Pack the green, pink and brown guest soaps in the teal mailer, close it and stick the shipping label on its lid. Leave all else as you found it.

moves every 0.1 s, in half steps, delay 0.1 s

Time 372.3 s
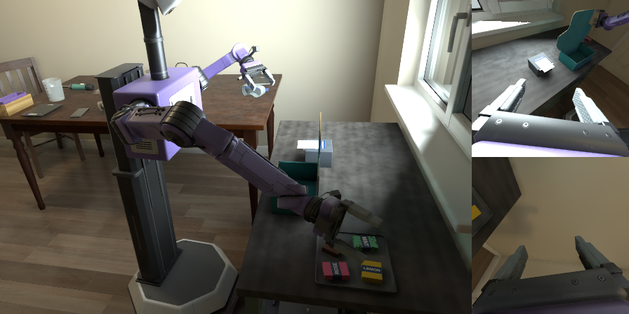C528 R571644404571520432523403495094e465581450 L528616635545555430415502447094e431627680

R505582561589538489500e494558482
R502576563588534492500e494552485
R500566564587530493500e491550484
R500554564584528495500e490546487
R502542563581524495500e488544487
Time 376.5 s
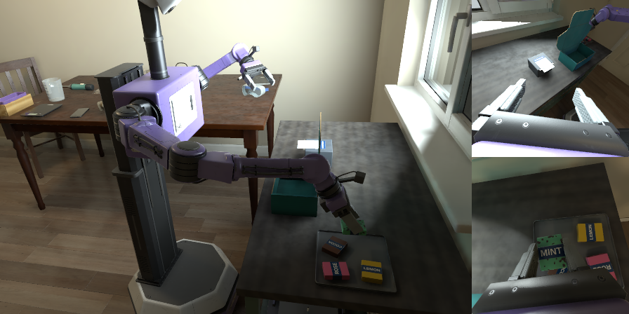C528 R575664447556583491486499401049e462605444 L528616635545555430415502447094e430627680

R380468539
R389470558501504502500e416484460
R406476582e445492476
R426484602501504502500
R450488617501504502500
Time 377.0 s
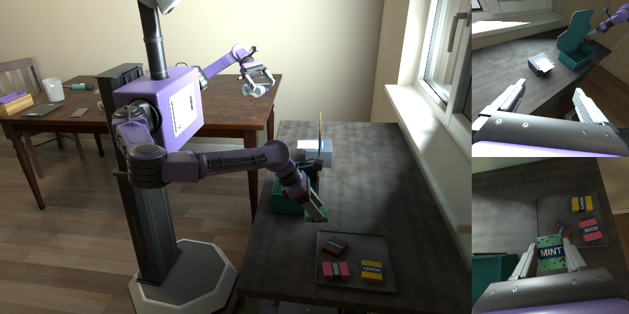C528 R550658456556583491484500401049e442600432 L528616635545555430415502447094e431627680

R467492627501504502500
R485496631500504500500
R501500632500504500500
R517504630
R531508626
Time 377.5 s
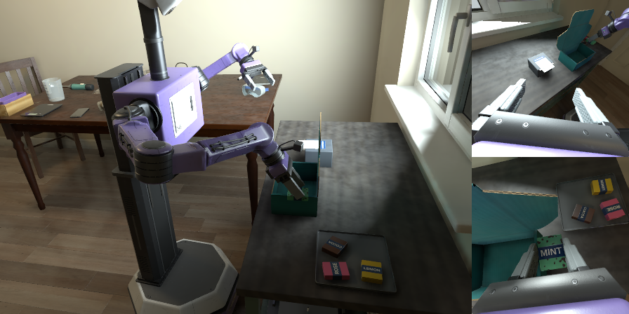C528 R543656482555583489481500402049e449598435 L528616635545555430415502447094e431628680

R543510622500502500500
R547510614
R542508596e576512568
R532504571 Le500500500
R517502540
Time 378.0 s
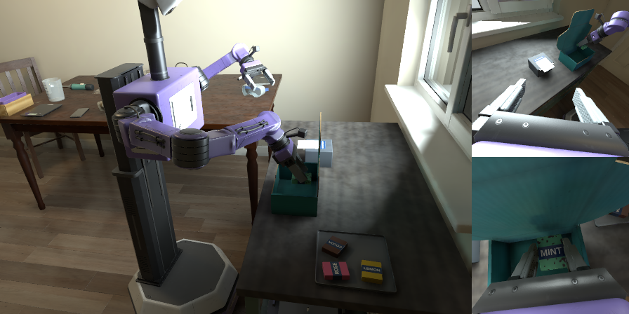C528 R551658507555583488479500402049e469598450 L528616635545555430415502447094e431627680

hold
hold
hold
R500500500
R501504502
R504522505
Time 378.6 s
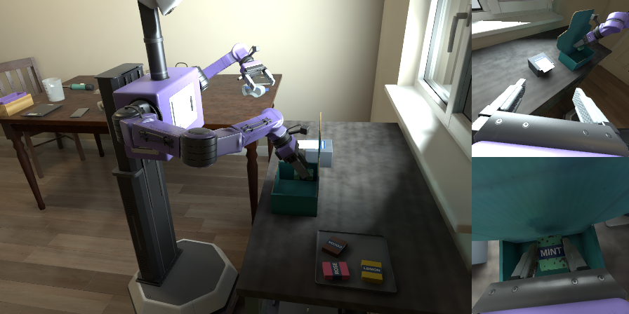C528 R554658512555583488479500402049e472600453 L528616635545555430415502447094e431628680

R507544510
R510572513
R510590517
R507590512
R503580510
